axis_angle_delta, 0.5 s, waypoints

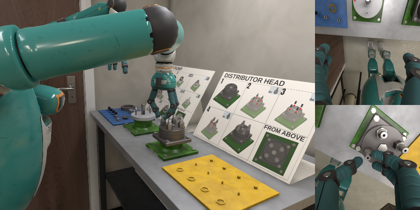R 513 -46 133, 0 1 -100, 56 -83 -1, 16, tips 0 -17 145, 12 16 147, -12 15 146. L 432 173 276, 0 0 -100, 0 -100 0, 126, tips 0 75 145, 12 -74 147, -12 -74 147. Base. Camera 109 -726 355, 48 85 -23, 87 -49 2

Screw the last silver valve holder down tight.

right position: 0.5 -0.4 -0.1; rotation: 0.00 -0.01 1.00 62.8; gripper: 1.6; thumb: 0.0 0.0 -0.1; index: 0.0 0.0 0.1; middle: 0.0 -0.1 0.0
left position: 0.0 0.0 -0.1; rotation: 0.13 0.98 0.14 0.1
